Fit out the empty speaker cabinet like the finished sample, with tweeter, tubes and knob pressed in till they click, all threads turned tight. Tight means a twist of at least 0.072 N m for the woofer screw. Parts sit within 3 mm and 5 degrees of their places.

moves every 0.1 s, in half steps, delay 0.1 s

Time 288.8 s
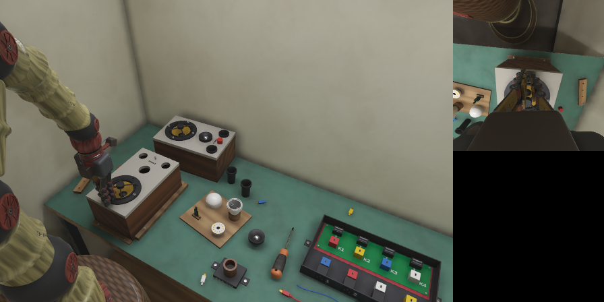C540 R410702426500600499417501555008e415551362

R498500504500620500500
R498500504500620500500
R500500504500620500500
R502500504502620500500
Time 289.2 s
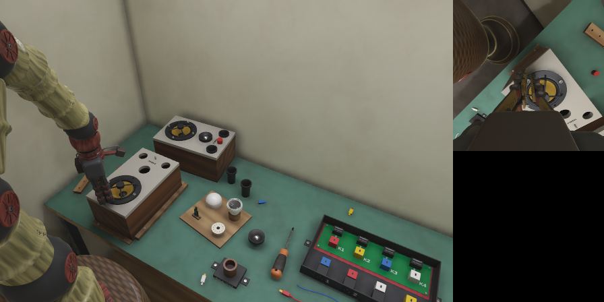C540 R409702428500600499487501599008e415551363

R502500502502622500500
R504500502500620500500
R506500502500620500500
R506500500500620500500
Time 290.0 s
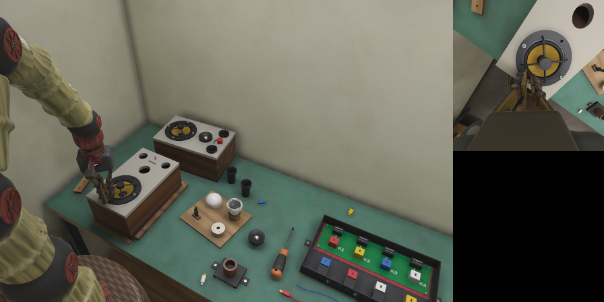C540 R411702430500600499600500508008e415551364

R506500494500622500500
R504500492500622500500
R504500492500620500500
R502500490500620500500
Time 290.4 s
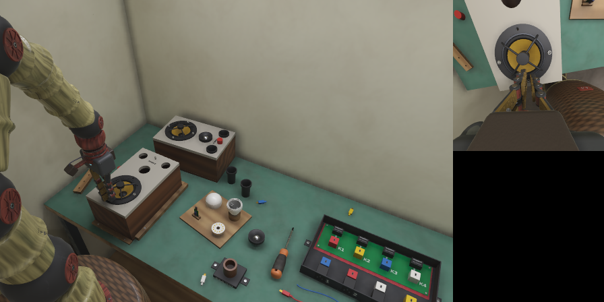C540 R412702429500600499563499423008e416551364

R500500490500620500500
R500500490500620500500e500504498
R498500490500622500500e500504498
R496500492500622500500e498504500
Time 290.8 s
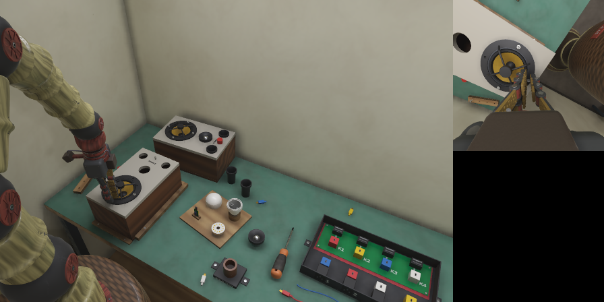C540 R413702428500600499483499401008e416551363

R496500492500620500500e498502504
R494500494500620500500e498502504
R494500494500612500510
R496500496500574500500
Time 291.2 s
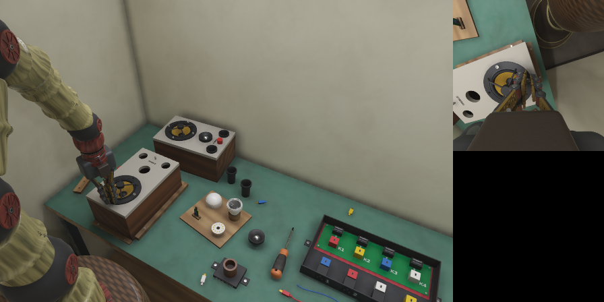C540 R412702427500600499420500440008e416550362

hold
hold
hold
hold
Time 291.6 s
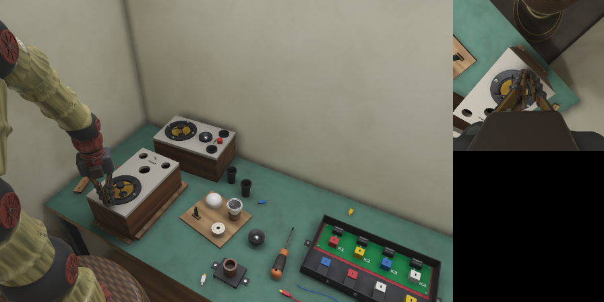C540 R411702427500600499405500469016e416550362

hold
hold
R498480502516482501503
R493462512528460501500
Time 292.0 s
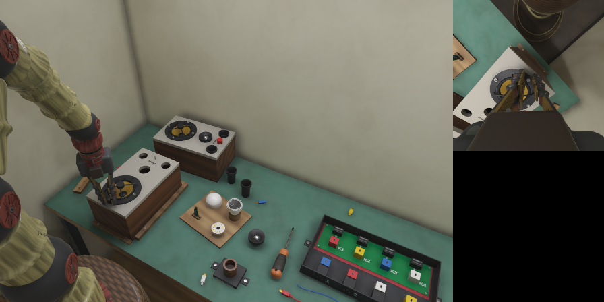C540 R411702427500600500405500468018e416550360

R485450523528440499500
R476454539518428495500
R465468566514424493500
R454482586512422491500
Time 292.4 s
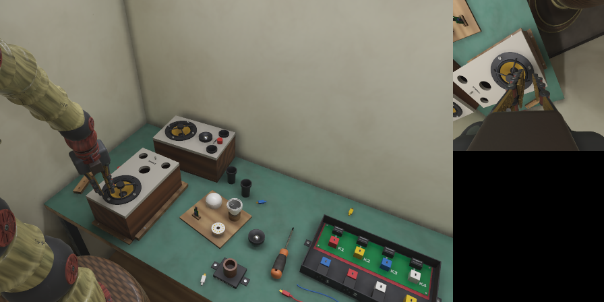C540 R408693433497599517428510431020e416548353

R448488596512422491500
R446488596514422491500
R448490594516424491500
R448492594517424489500
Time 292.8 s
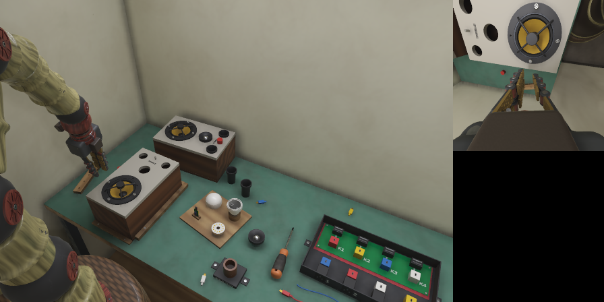C540 R398692451494597522469519407021e413550362

R446496596515424487500
R446500598511424486500
R448510594505424486500
R450522588497424486500
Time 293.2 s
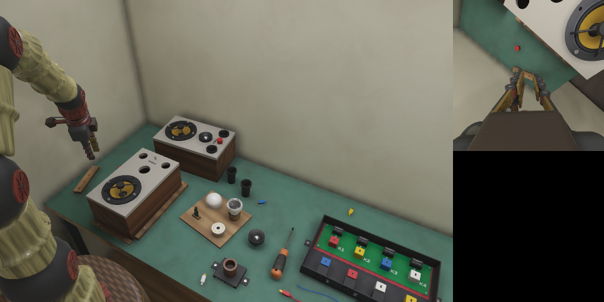C540 R387692472489596525524527407021e409556376

R457540576487426485500
R463554564483428487500
R472574549486436491500
R480586535496448496500
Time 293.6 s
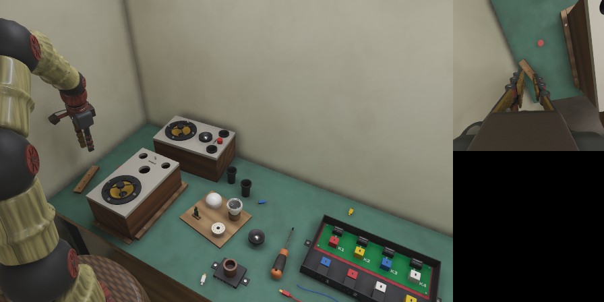C540 R377702490489599508575514435021e402573403

R487586519502468498500
R491576512
R494556508
R498538504
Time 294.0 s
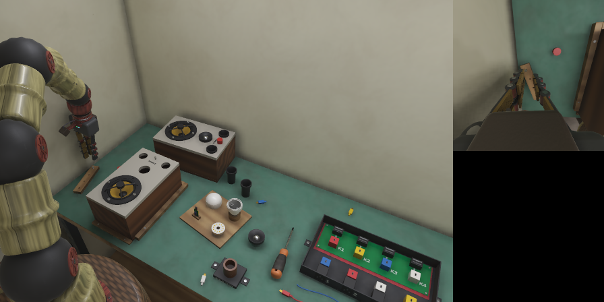C540 R374720495489599505586512451021e400584412

R500522504
R500512500
R500506498
R500502498
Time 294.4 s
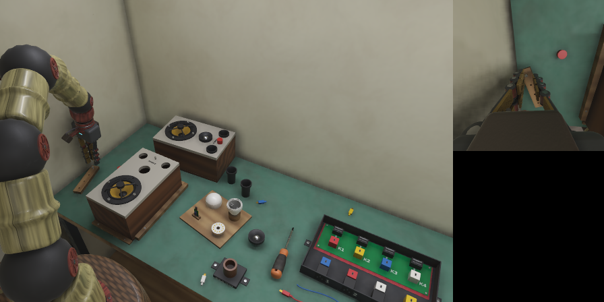C540 R374725496489599506586512450021e399586414

hold
hold
hold
R494506500500500500497
R490518502
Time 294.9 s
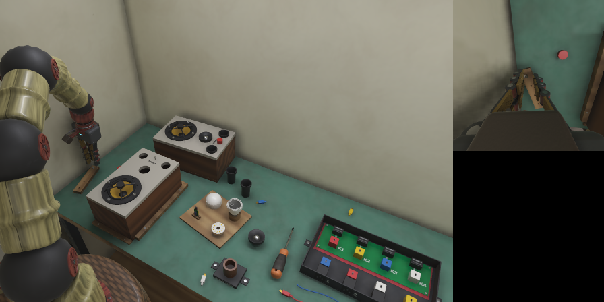C540 R374725496489599506586512450021e399587414

R490522504
R494516504
R498512500
R500510496
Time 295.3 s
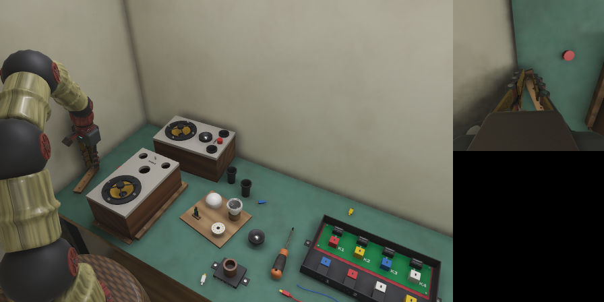C540 R372730498489599505586512450018e398591417

R500504496
R500500496
hold
R500496496500500502483
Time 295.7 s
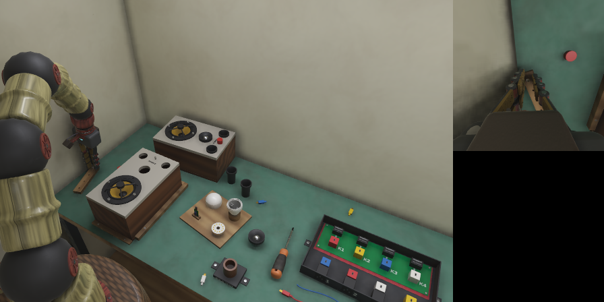C540 R372732497489599506586512450018e398591417

hold
R500496498500500500500
hold
hold
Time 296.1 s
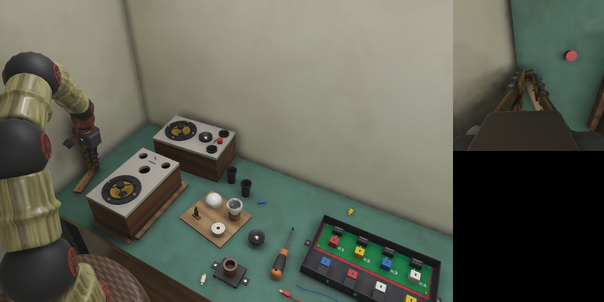C540 R372732497489599505586513450017e398591417

hold
hold
hold
hold
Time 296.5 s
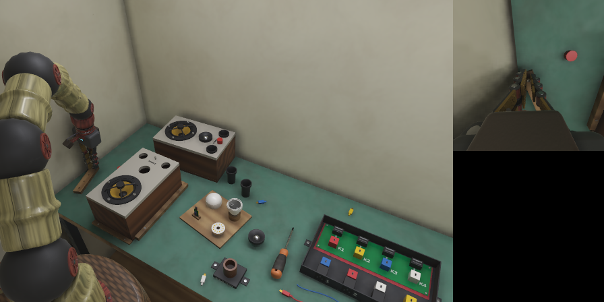C540 R372732497489599505586512450008e398592417

hold
hold
hold
R502492496
R502488496
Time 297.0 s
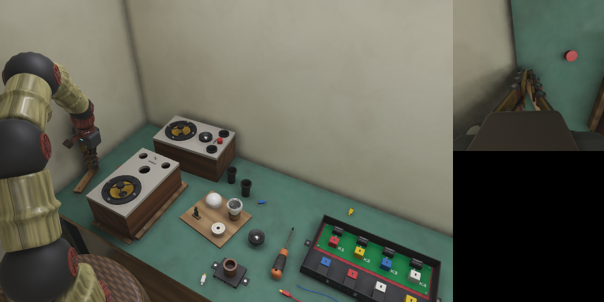C540 R372732497489599505586512450008e398591417

R502480496
R502476496
R506474494
R510476492
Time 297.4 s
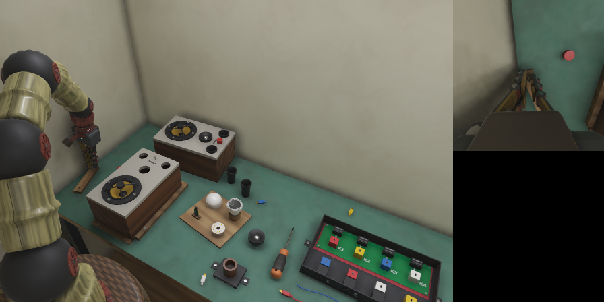C540 R372728497489599505586513450008e398589415

R508482494
hold
hold
hold
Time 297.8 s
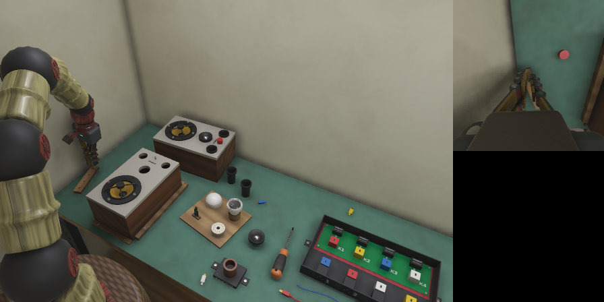C540 R374726496489599505586513450008e399588415

R502480494
R506458490
R511432486
R515420485500496500500
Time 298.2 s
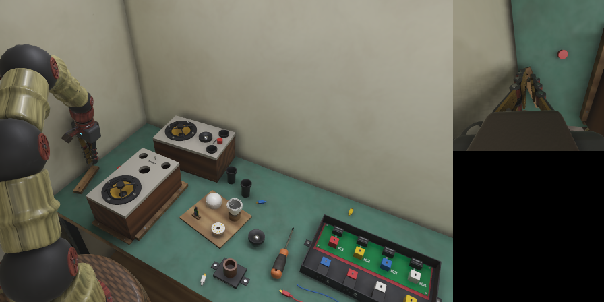C540 R374721496489599506586513450008e400583411

R515410485502478498500
R517410483504454494500
R521414477514430491500
R529418471527414489500
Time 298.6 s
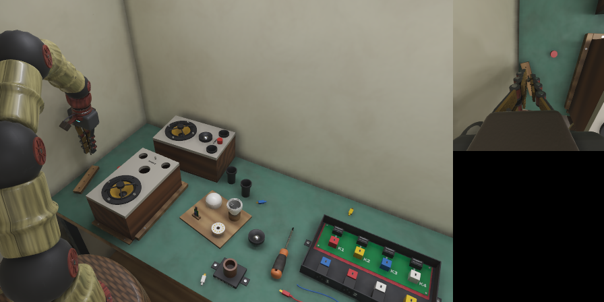C540 R377706493489599506593513465008e402574405

R542430460537406488500
R554442452539406484500
R563464445531408477500
R565478443523408471500
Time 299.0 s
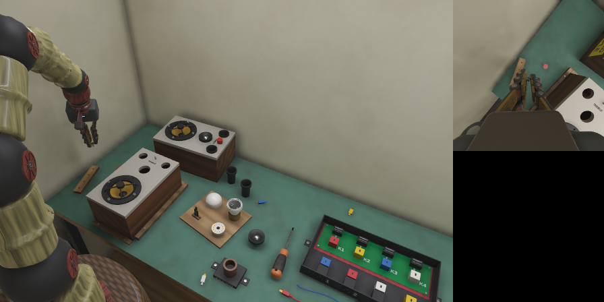C540 R387691485488596525593502537008e410559383

R567492441516408467500
R567494441512408464500
R569496437508410462500
R569496435506410462500
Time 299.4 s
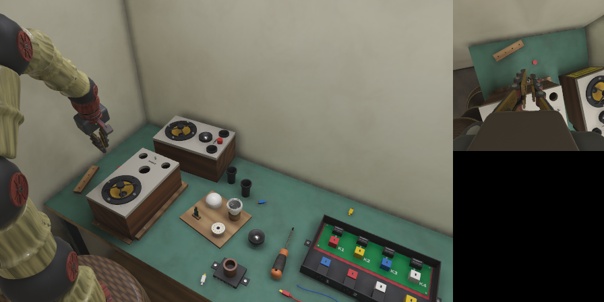C540 R400689473492595529549478585008e414555371

R569500435504408464500
R569504439500408464500
R567506441496408466500
R561508445489410467500
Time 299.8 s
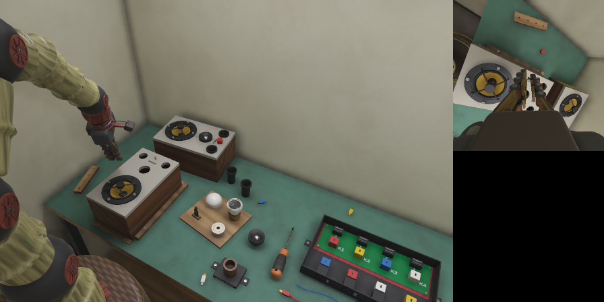C540 R414690460496596528481472594008e418553362

R548514454483412473500
R534520465477418479500
R521522479475434487500
R513520489476450491500
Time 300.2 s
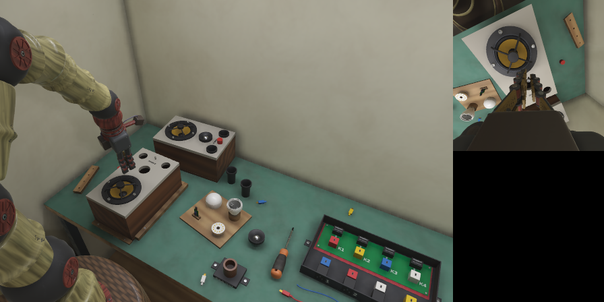C540 R423694452499599514427490568008e420554367

R506516492480464495500
R502510492486474497500
R500504494490484500500
R500500494494490500500
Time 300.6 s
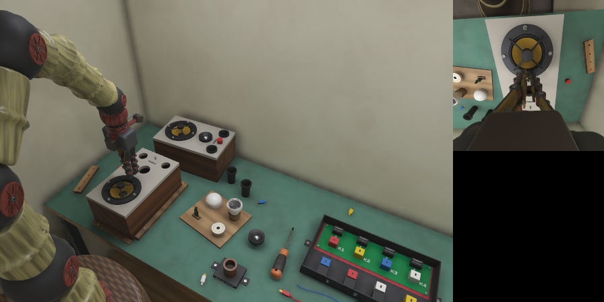C540 R424697451500600501413500549008e420556373

Re502518506
hold
hold
hold
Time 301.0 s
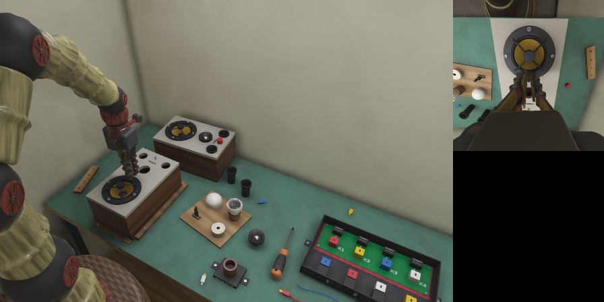C540 R424697451500600499411501546008e420557374

R500498498
R500502498
R500504498
R500506498
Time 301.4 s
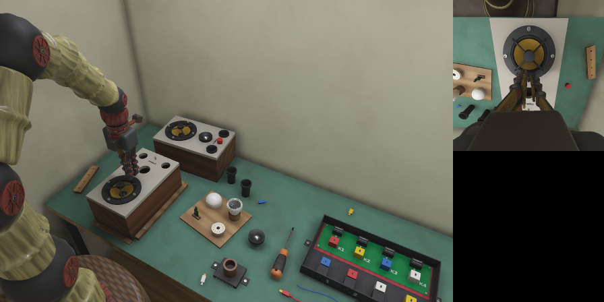C540 R424698451500600499411501546008e420557374

R500506498
R500508496
R500506496
R500506496
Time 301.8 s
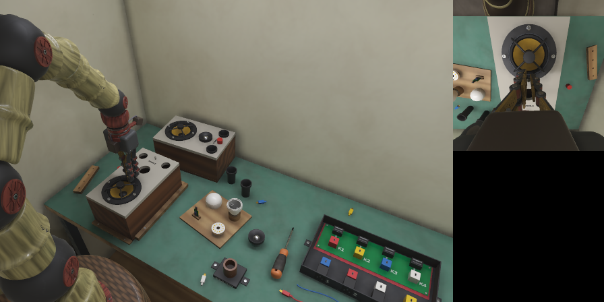C540 R424700451500600499411501546008e420558375

R500506498
R500506498
R500504498
hold
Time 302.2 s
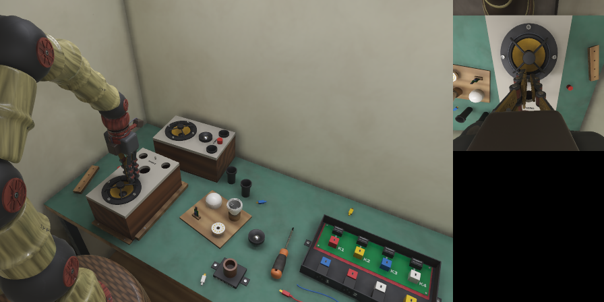C540 R424702451500600499411501546008e420559376

R500496498
hold
hold
hold
hold
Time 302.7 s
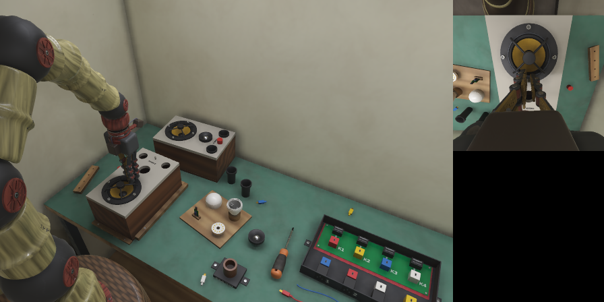C540 R424702451500600499411501546008e420559376

hold
R498498500500548500500
R496498502500596500500
R496498502502618500500
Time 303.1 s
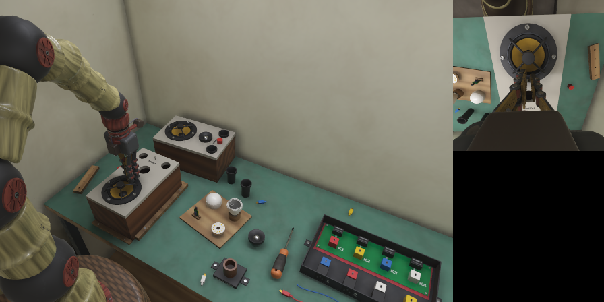C540 R424702451500600499424501564008e420559377

R498498504502620500500
R500498504500620500500
R500498504500620502500
R502498504502620500500
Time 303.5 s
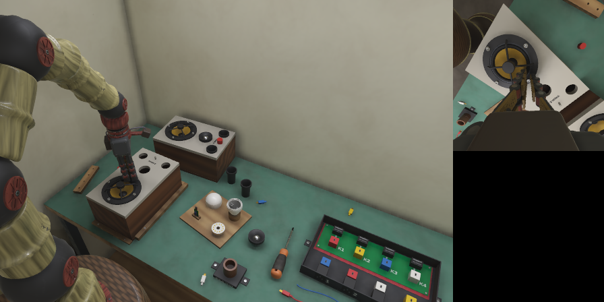C540 R423702452500600499498501600008e420559378

R504498504502622500500
R506498502500622500500
R506498502500620500500
R506498500502620500500
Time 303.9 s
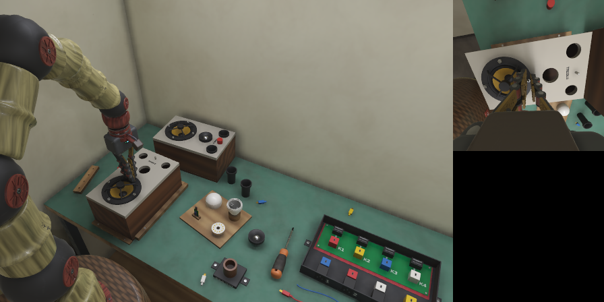C540 R424702453500600499568501574008e420559379

R508498498502620500500
R508498496500622500500
R508498496500622500500
R506498494500620500500
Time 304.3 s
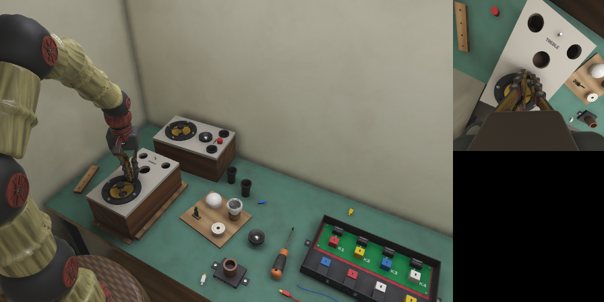C540 R425702454500600499599500486008e421559379

R506498492500620500500
R504498492500620500500
R504498490500620500500
R502498490500620500500
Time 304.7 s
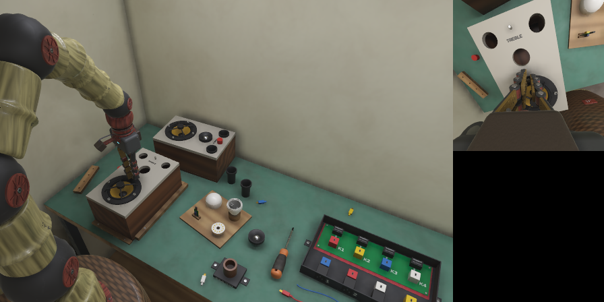C540 R426702453500600499554500416008e421559379

R500498490500622500500
R500498490500622500500
R498498490500620500500
R496498492500620502500
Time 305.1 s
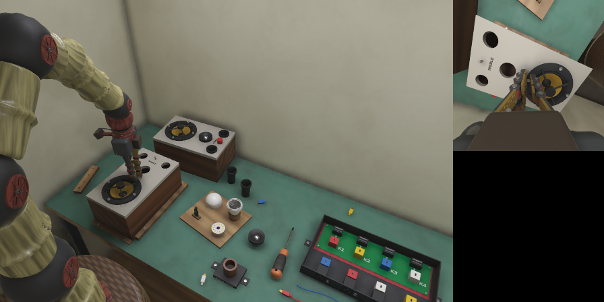C540 R427702452500600500481500402008e421558378

R496498492500620502500
R494498494500622500500
R494498496498614500510
R496498496500574500500
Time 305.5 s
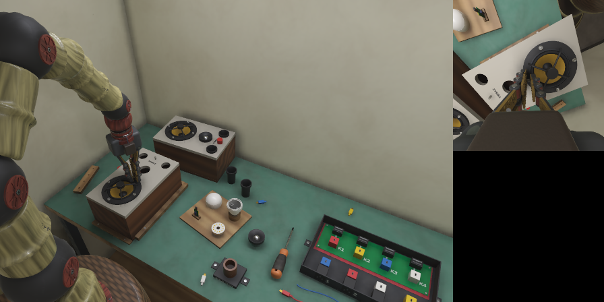C540 R426702451500600499413500450008e421558377

hold
Re502514500
R500498498500500502500
hold
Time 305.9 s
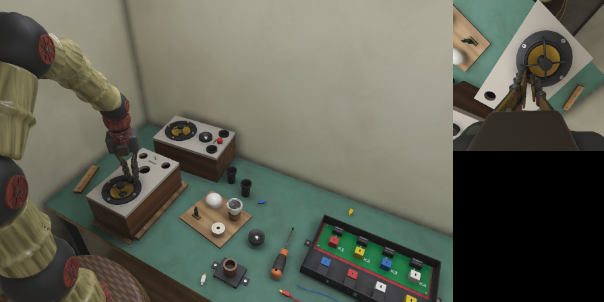C540 R425702450500600499402500481010e420558377

hold
hold
hold
hold
R506478496516486497538
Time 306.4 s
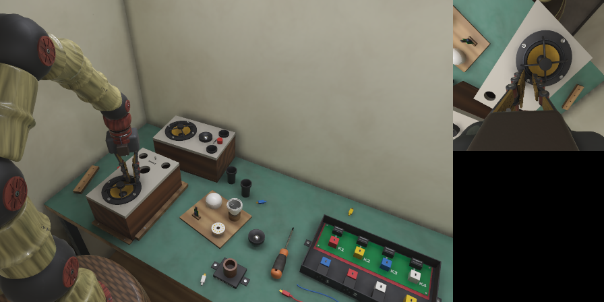C540 R425702451500600499402499481018e421558377

R512458495532472495500
R523440485534460492500
R537438478527452489500
R561452475517448485500
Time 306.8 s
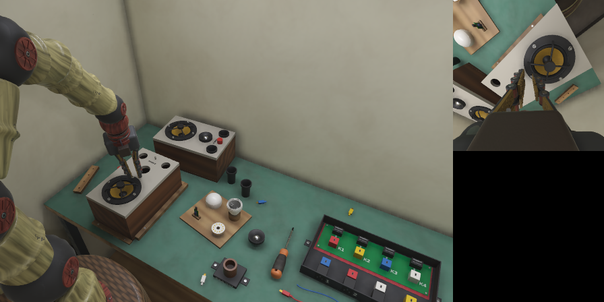C540 R430692448502598520410511457019e420552359

R583470470509448482500e510492450
R608482461505448480500
R624484450503450478500
R635484442499450478500
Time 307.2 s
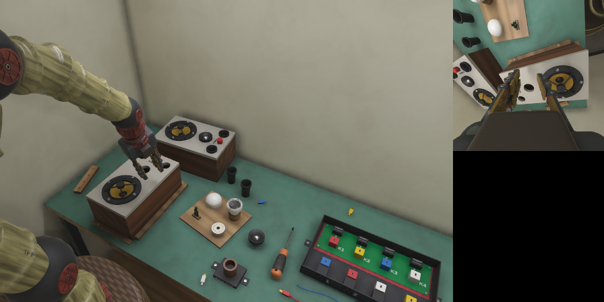C540 R450688441505596527434524429050e423550349

R635486440497450478500
R633490436495450478500
R631494432493450478500
R629496426491450478500
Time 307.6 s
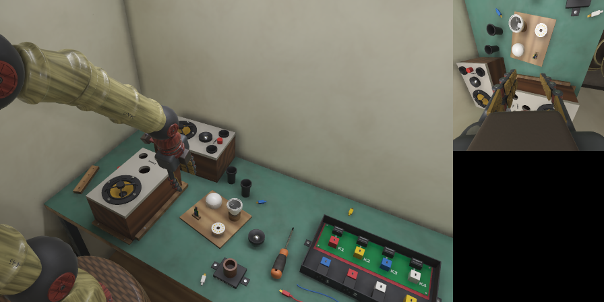C540 R474686431508596528463529412056e425550345

R628498422491450480500
R624502415491450482500
R620504411491450482500
R614508407491450482500
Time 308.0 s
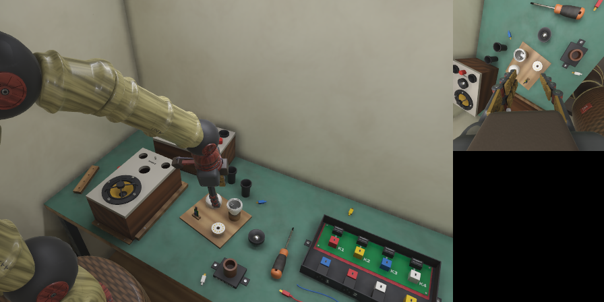C540 R502687413510596527505527404056e433552344

R610512403491450486500
R604522407490450490500
R598532414490450492500
R585550426493448488500
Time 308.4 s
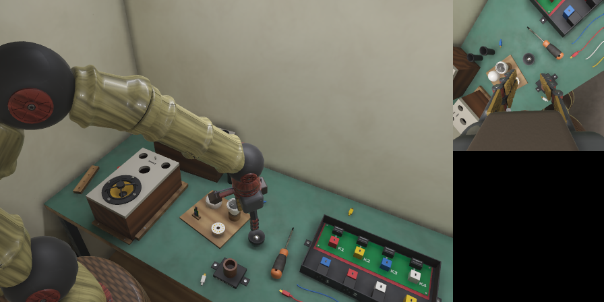C540 R522690396508596526537522410056e441555344

R571566439497450482500
R552582454499450478500
R537590468499450478500
R527592479499452478500
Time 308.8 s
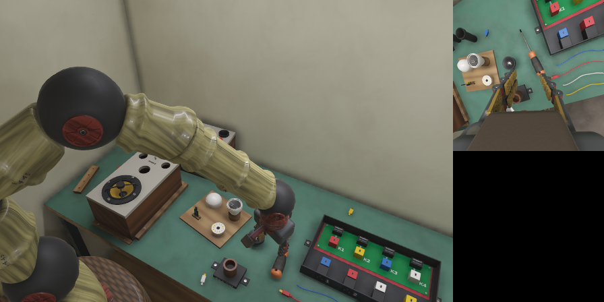C540 R536707384509595529573514433056e459567344

R519584487499456478500
R510564492499464480500
R504542496499472484500
R502522498498482490500
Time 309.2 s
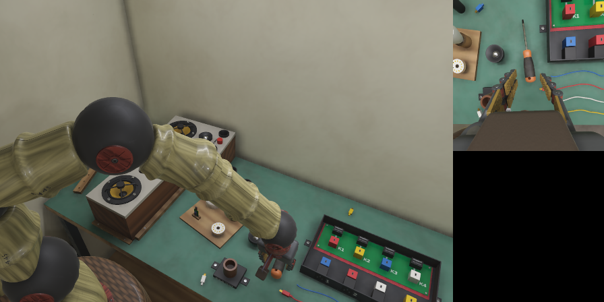C540 R540721382513594531589503454056e464577344

R500512498498488494500
R500504500
hold
hold
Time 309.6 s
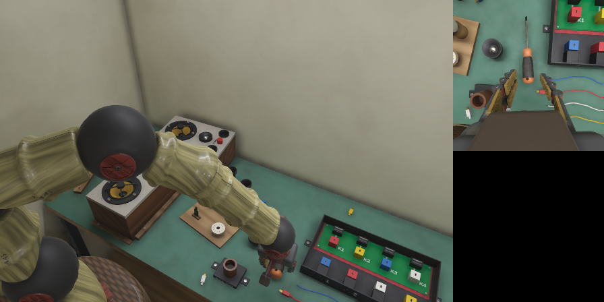C540 R540723382513594531591500459056e464578344

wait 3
R496498500
R494498502
hold
hold
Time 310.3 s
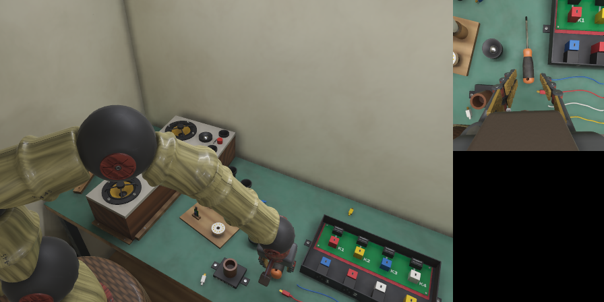C540 R540723383514594531591500459056e464578344

hold
R500510504
R502526508500502500494
R501538512
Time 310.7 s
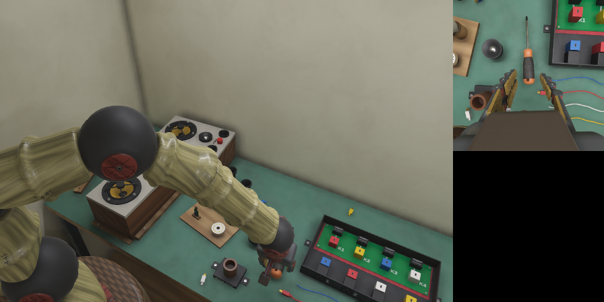C540 R540726383513594531591501459056e466580345

R503536512
R502530510
R502522506500500498500
R500510504
